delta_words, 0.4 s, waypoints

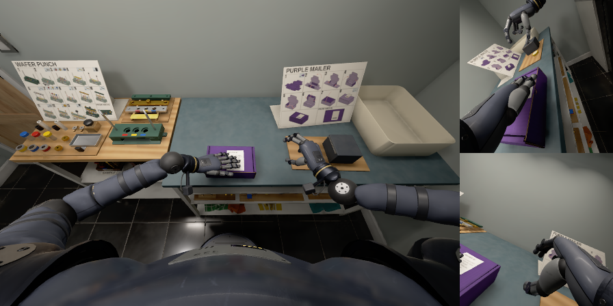R 223 501 337, -38 73 57, -6 -64 77, 61, tips 15 9 125, 24 84 125, 6 85 125, -10 40 66, -21 39 60. L -53 617 286, 17 98 6, -92 18 -36, 30, tips 56 -104 75, 27 -143 97, 4 -153 101, -17 -145 98, -40 -122 85. Base. Head 0 57. Camera 1547, 0 84 54, 100 0 0

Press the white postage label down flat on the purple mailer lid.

R up 1 near 1 tipaway 0t500500500i500500500r500500500l500500500 L left 33 down 11 near 2 tipaway 0 close 1t500500500i500500500m500500500r500500500l500500501 B500500500
